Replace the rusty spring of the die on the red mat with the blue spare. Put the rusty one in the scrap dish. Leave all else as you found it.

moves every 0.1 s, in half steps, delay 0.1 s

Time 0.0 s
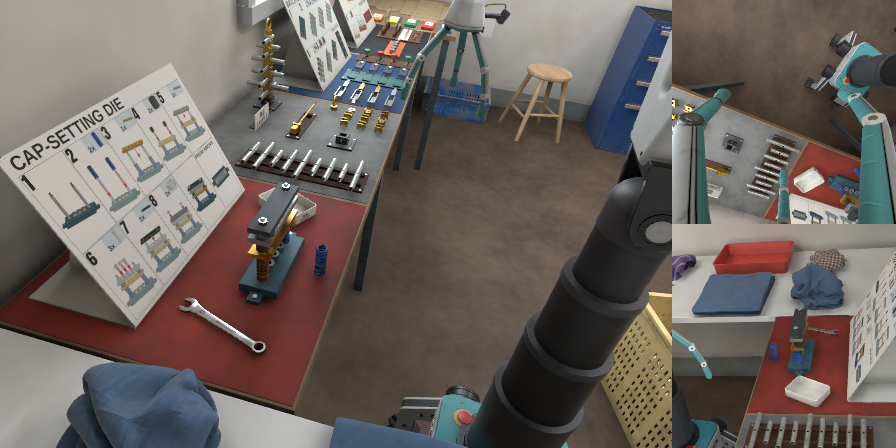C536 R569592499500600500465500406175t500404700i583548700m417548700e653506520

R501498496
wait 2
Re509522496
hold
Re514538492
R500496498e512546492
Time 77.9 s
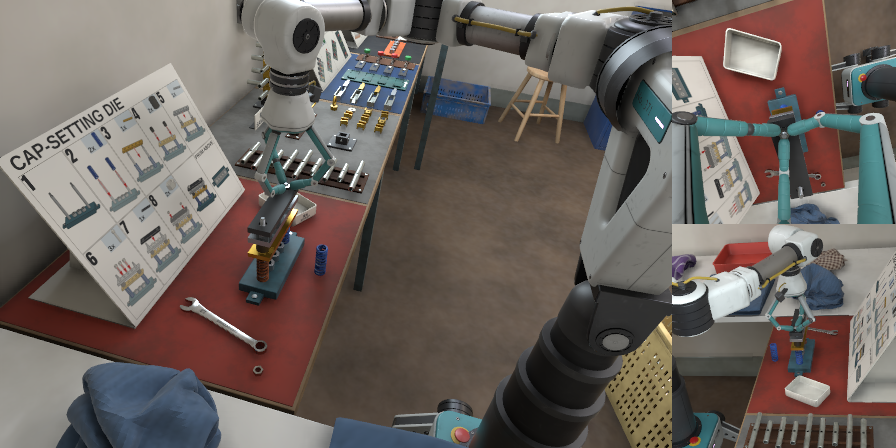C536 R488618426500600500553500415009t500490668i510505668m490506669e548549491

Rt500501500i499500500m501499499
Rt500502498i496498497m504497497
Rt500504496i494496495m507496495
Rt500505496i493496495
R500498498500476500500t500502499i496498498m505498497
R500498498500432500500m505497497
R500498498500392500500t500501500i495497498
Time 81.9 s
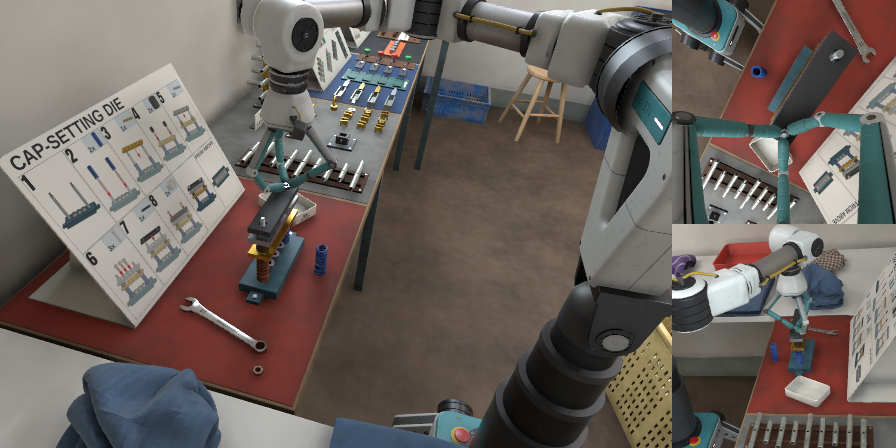C536 R488618426500600500409500542013t500488665i512506667m488506667e548547491

R503498496500650500500t500498501i502501500
R503498496500650500500t500498502i501501500m499501500
R501498496500652500500t500498502e504500503
R501498496500652500500t500498501
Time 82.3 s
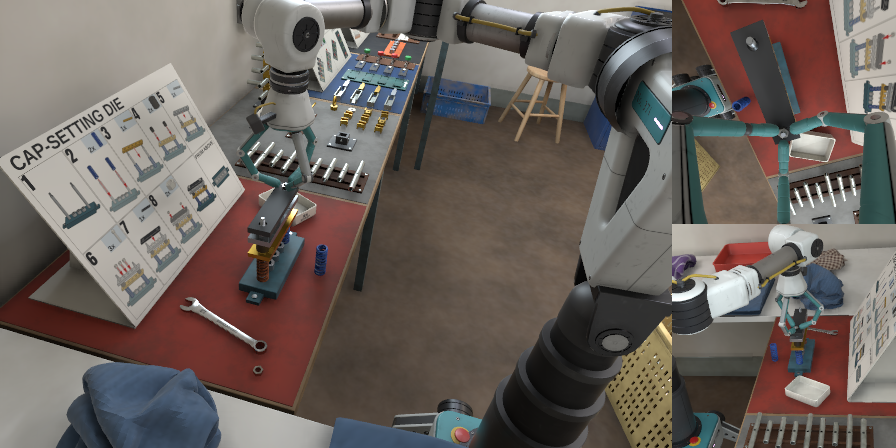C536 R488618426500600499473501596018t500485666i514508667m486508667e548548491

R500498498500652500500
R503498496500650500500
R502498498502650500500
R502496498502650500500
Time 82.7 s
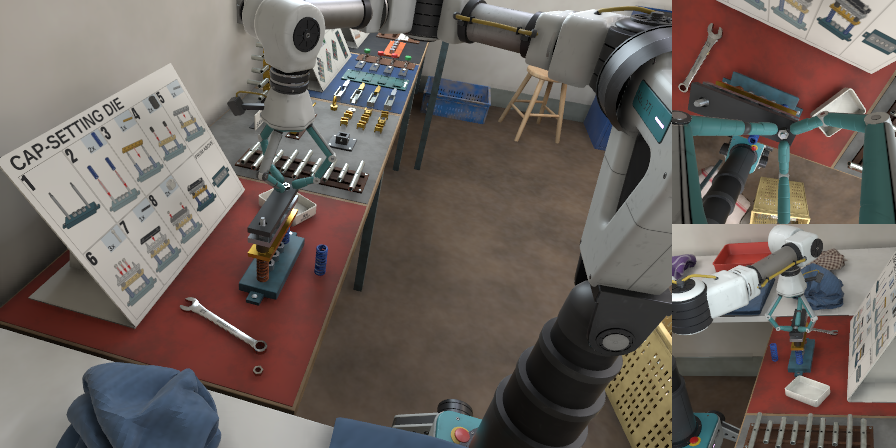C536 R488618426500600499556501583020t500484667i514508667m486508667e548548491

R501498496500650500500
R501498496500650500500e500500500
R503498496500650500500
R502496498500652500500
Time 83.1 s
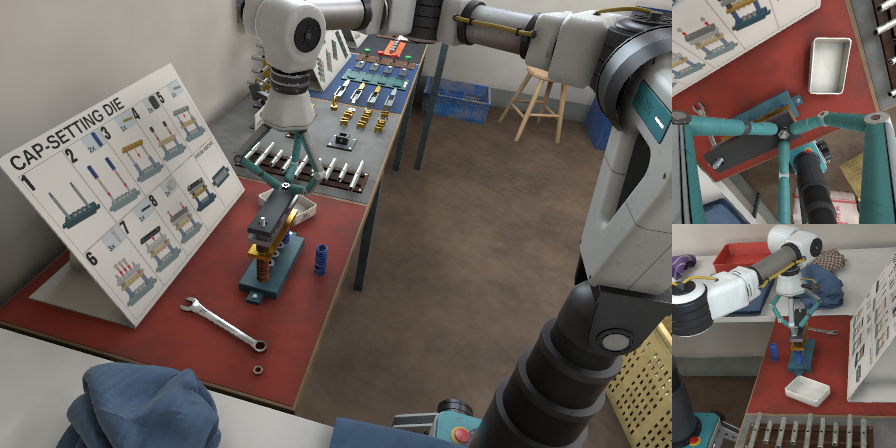C536 R488618426500600500600500500020t500484667i514508667m486508667e548548491

R503498496500652500500
R500498498500652500500
R500498498500650498500
R500496498500650498500
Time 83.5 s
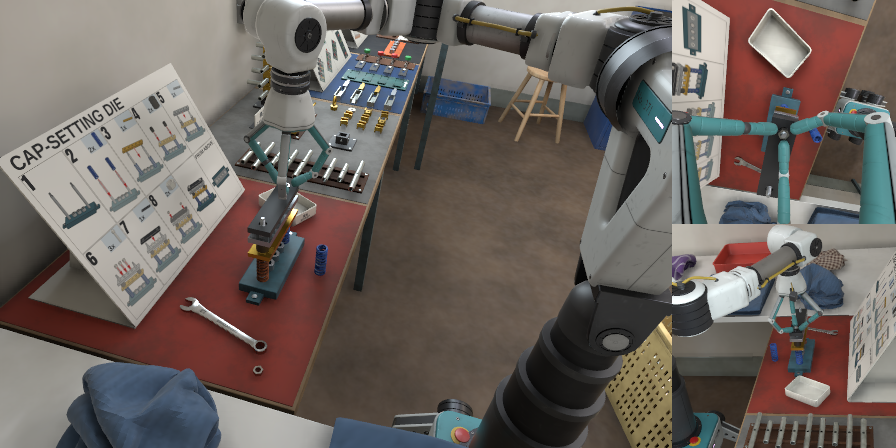C536 R488618426500600500572500431020t500484667i514508667m486508667e548549491

R502498498500650500500
R502498498502642500500e502498502
R502498498500602500500
R501498496500556500500
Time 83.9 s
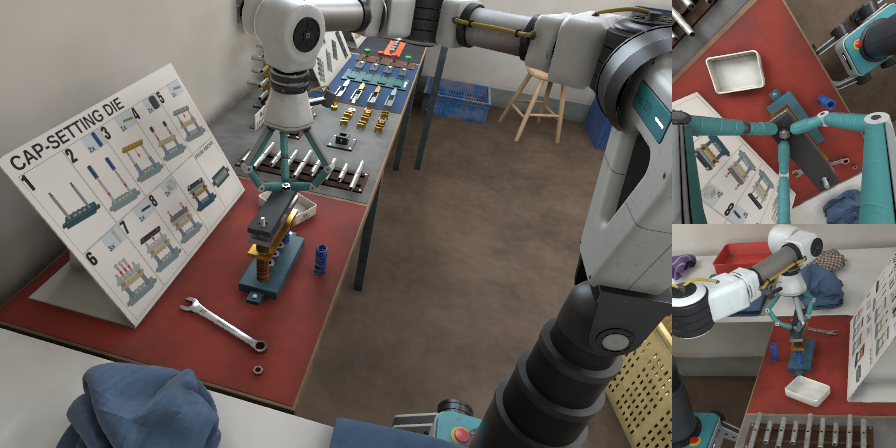C536 R488618426500600500497500400020t500484667i514508667m486508667e548549491

hold
hold
hold
hold
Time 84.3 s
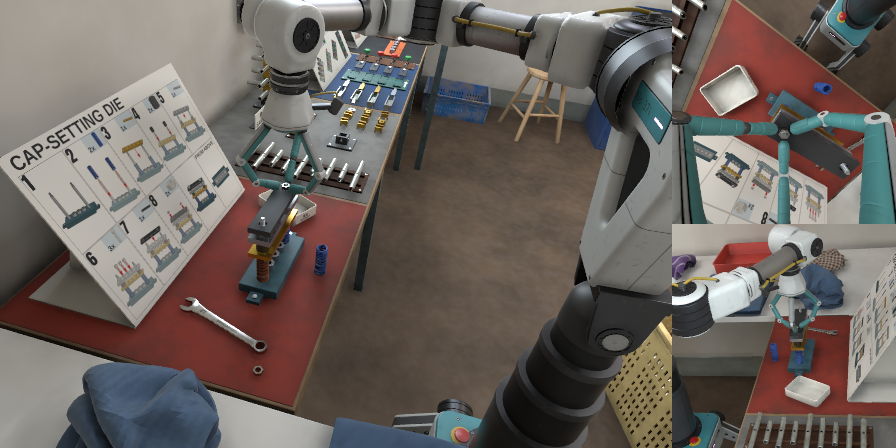C536 R488618426500600500482500402020t500484667i514508667m486508667e548549491

Rt500504500i496498500m504498500
hold
Rt500504500i496498500m504498500
Rt500504500i496498500m504498500
Rt500504500i496498500m504498500
Rt500499500i499500500m501500500
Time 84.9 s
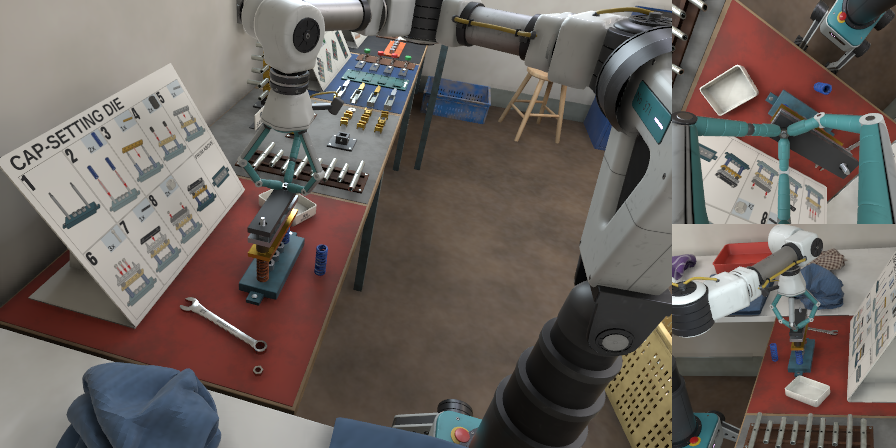C536 R488618426500600500482500402009t500490668i510506668m491505668e548549491

Rt500502498i497498497m503498497
Rt500503498i496497497m504497497
R502498498500474500500t500504498i495497497m505497497
R502498498500428500500
R502498500500384500500
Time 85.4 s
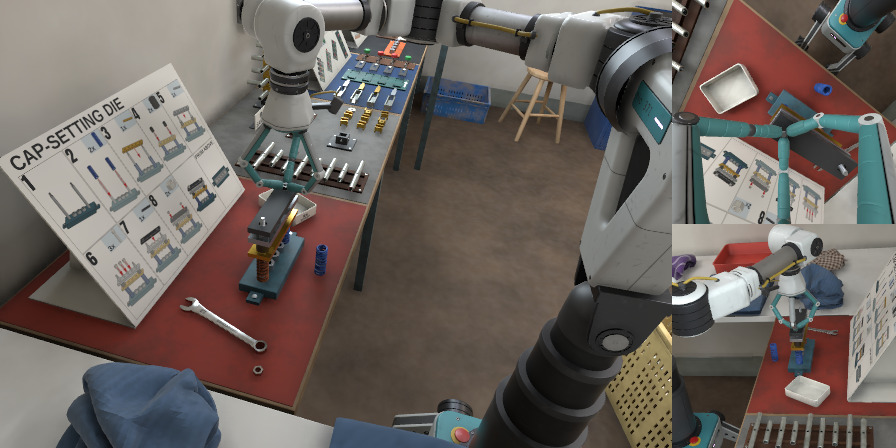C536 R488618426500600500495500400007t500491665i509505667m491505667e548549491

R502498500500360500500
R502498500502352500500t500502499i494497497m506497497
R500498498502350500500t500503499
R500498498500348500500i493496496m508496496
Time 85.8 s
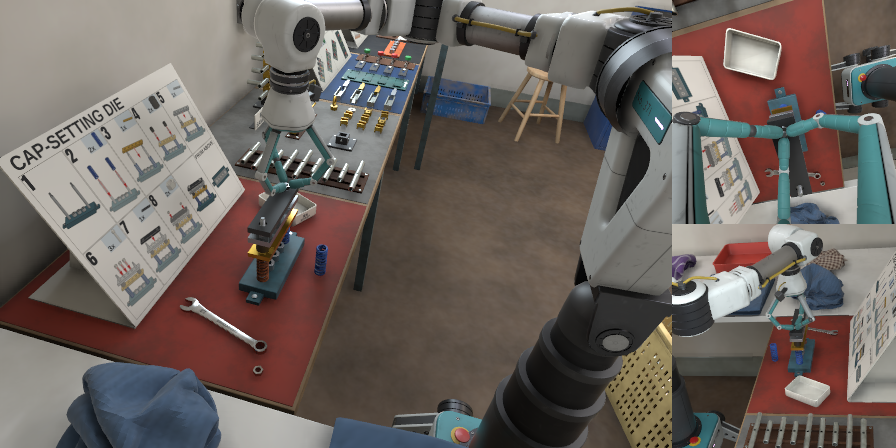C536 R488618426500600501570500428007t500492665i509505667m491505667e548549491

R500498498500348500500
R502498498500348500500
R502500498500348500500e505494505
R502500498500348500500
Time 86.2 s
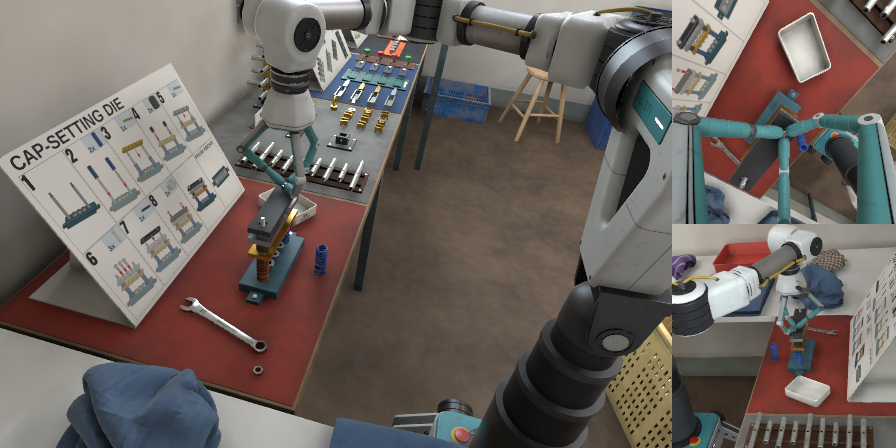C536 R488618426500600500600500508006t500492665i509505667m491505667e548549491

R500500498500348500500
R500500498500348500500
R500500498500348500500
R500500498500348500500
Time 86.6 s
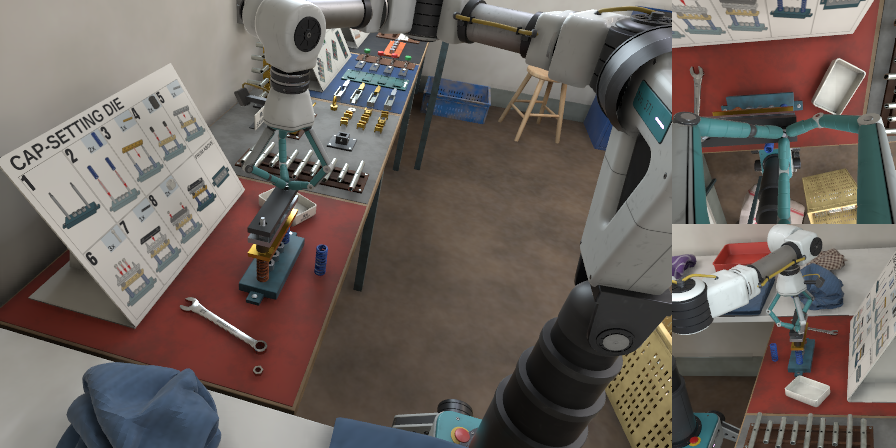C536 R488618426500600500558500581006t500492665i509505667m491505667e548548491

R500500498500348500500
R500500498500348500500
R500500498500348500500
R502500498500348500500e502494502
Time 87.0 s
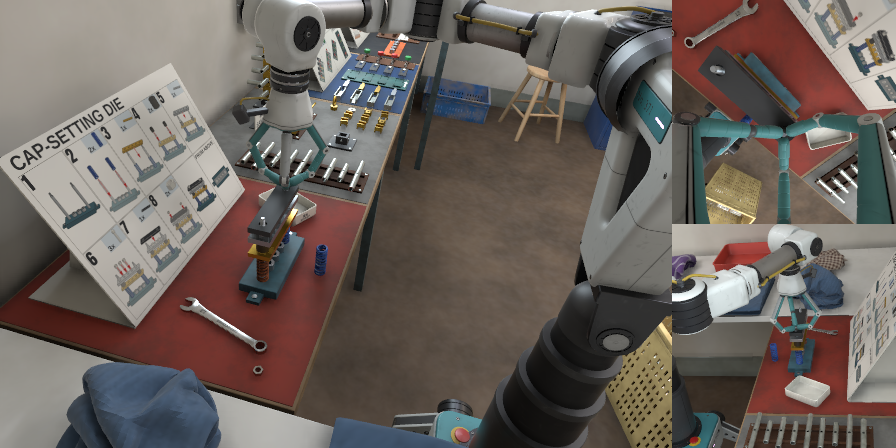C536 R488617426500600500464500593006t500492665i509505667m491505667e548548491

R502500498500348500500
R502498498500350500500
R502498498500350500500
R502500498500348500500
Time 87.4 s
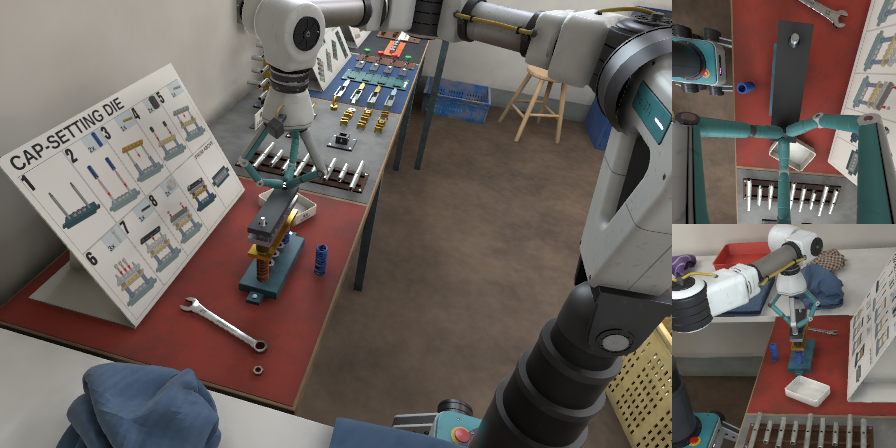C536 R488617426500600500410500543006t500492665i509505667m491505667e548547491

R502500498500348500500
R502500498500374500500
R502500498500420500500t500503498i493497496m507495495
hold
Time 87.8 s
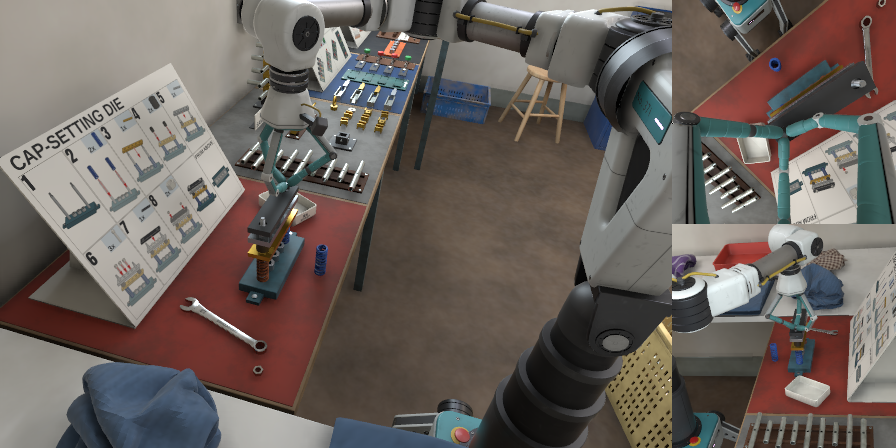C536 R488617426500600500404500471007t500492665i509505667m491505667e548547491

hold
hold
hold
R502498500500506500500t500503499i494498498m505496497
R502498500500516500500t500501499i498499499m502499499
